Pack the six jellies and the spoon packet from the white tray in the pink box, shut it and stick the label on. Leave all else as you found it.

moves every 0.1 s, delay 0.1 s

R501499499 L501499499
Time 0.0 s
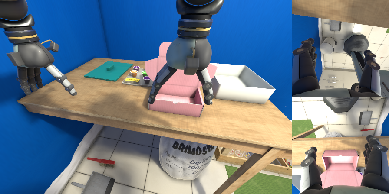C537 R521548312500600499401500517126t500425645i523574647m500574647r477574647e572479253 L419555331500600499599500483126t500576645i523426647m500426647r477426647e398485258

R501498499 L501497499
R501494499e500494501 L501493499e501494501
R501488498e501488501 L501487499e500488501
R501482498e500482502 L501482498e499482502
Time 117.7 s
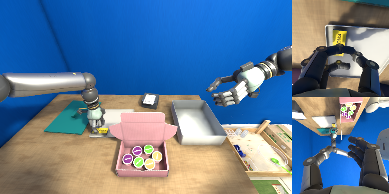C537 R563565340418557500500500400042t500469645i523529647m500529647r477529647e628521253 L428643366500600497503503600058t500534644i523518616m500457647r477519615e393540309

L499513503
L500505506
L501502508
L501502508
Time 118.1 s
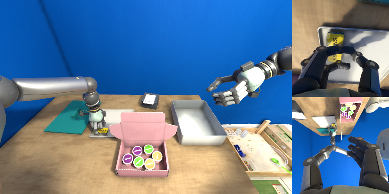C537 R563565340418557500500500400042t500469645i523529647m500529647r477529647e628521253 L427649368500600497503503600058t500534644i523518616m500457647r477519615e394545311

L500502505
L500503502
L500502500
hold
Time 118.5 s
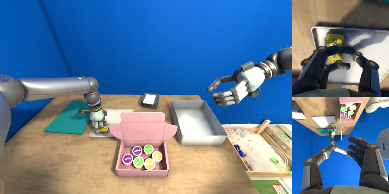C537 R563565340418557500500500400042t500469645i523529647m500529647r477529647e628521253 L428650371500600497503503600058t500534644i523518616m500457647r477519615e396546312

hold
Lt500495501m500506500
Lt500498502m500505500
Lt500498502
Lt500498502m500504500
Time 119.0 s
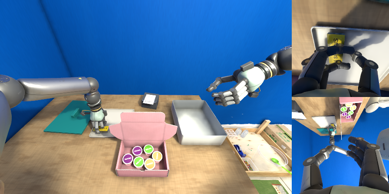C537 R563565340418557500500500400042t500469645i523529647m500529647r477529647e628521253 L428650371500600497503503600053t500532645i523518616m500461647r477519615e397546312

hold
Lt500497501m500504500
Lt500497501m500504500
Lt500497501
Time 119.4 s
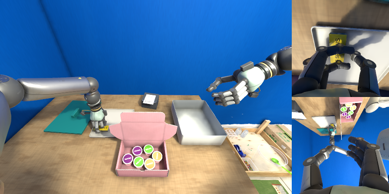C537 R563565340418557500500500400042t500469645i523529647m500529647r477529647e628521253 L428650371500600498503502600049t500531647i523518616m500464647r477519615e396546312

Lt500496501m500503501
Lm500503500
Lt500496500m500504500
Lm500504500
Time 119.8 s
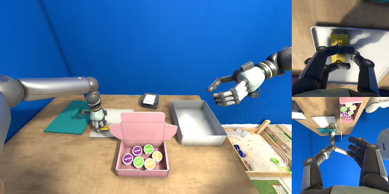C537 R563565340418557500500500400042t500469645i523529647m500529647r477529647e628521253 L428650371500600498503502600043t500529648i523518616m500468647r477519615e396546312

Lm500504500
Lm500504500
Lm500504500
Lm500504500
hold
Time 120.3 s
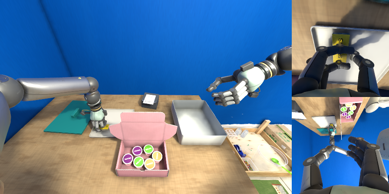C537 R563565340418557500500500400042t500469645i523529647m500529647r477529647e628521253 L428649371501600498503502600038t500528648i523518616m500473648r477519615e396546312

hold
L499494497
L499485497
L500472499
L500463499t500497500
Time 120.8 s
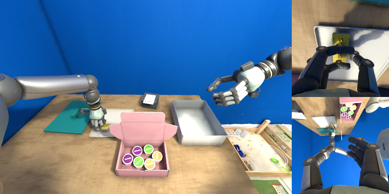C537 R563565340418557500500500400042t500469645i523529647m500529647r477529647e628521253 L428645370500600497503503600037t500528648i523518616m500473648r477519615e396544311

L499461498
L499463498m500504499
L500471499t500497500
L500481500
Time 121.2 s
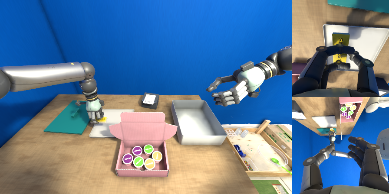C537 R563565340418557500500500400042t500469645i523529647m500529647r477529647e628521253 L427630371501600497503503600037t500528649i523518616m500473648r477519615e395537309

L500491499
hold
hold
L500499499
B499500501
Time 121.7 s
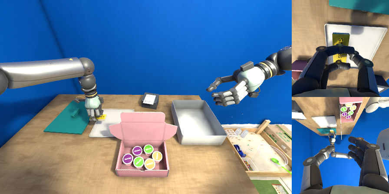C537 R563565340418557500500500400042t500469645i523529647m500529647r477529647e628521253 L427626371500600497503503600037t500528649i523518616m500473648r477519615e395535309

B492498511
B480493528
B470489543
B466488547
